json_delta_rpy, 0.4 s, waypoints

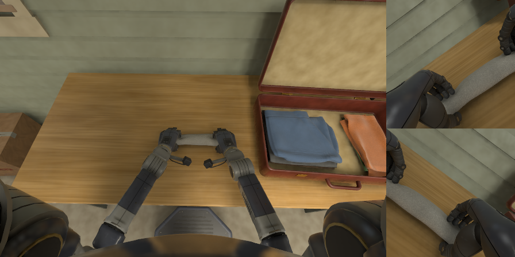R 448 -98 826, 32 14 -94, 94 11 33, 43, tips 15 18 124, 21 75 125, 4 76 125, -12 76 121, -27 78 109. L 451 79 826, 30 -14 -94, -95 9 -31, 36, tips 15 -21 124, 21 -72 125, 4 -72 125, -12 -74 121, -28 -75 109. Base. Head 1 60. Camera 98 1 1561, 50 1 -87, 2 -100 0

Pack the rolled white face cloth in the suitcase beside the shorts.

{"right": {"position": {"x": 2.0, "y": 0.0, "z": -0.9}, "rotation": {"roll": 0.0, "pitch": -0.2, "yaw": 0.0}, "thumb": {"thumb_x": 0.2, "thumb_y": 0.6, "thumb_z": 0.1}, "index": {"index_x": -0.1, "index_y": 0.0, "index_z": 0.0}, "middle": {"middle_x": 0.0, "middle_y": -0.9, "middle_z": 0.0}, "ring": {"ring_x": 0.0, "ring_y": 0.1, "ring_z": 0.0}, "little": {"little_x": 0.1, "little_y": 0.2, "little_z": 0.0}}, "left": {"position": {"x": 0.4, "y": -0.1, "z": -1.1}, "rotation": {"roll": 0.0, "pitch": -0.1, "yaw": 0.1}, "thumb": {"thumb_x": 0.1, "thumb_y": 0.4, "thumb_z": 0.0}, "index": {"index_x": 0.0, "index_y": 0.9, "index_z": 0.0}, "middle": {"middle_x": 0.0, "middle_y": 0.8, "middle_z": 0.0}, "ring": {"ring_x": 0.0, "ring_y": -0.1, "ring_z": 0.0}, "little": {"little_x": 0.1, "little_y": -0.5, "little_z": 0.0}}, "base": {"forward": 0.0, "left": -0.2, "turn_left": 0.0}, "head": {"pan": 0.1, "tilt": -0.1}}
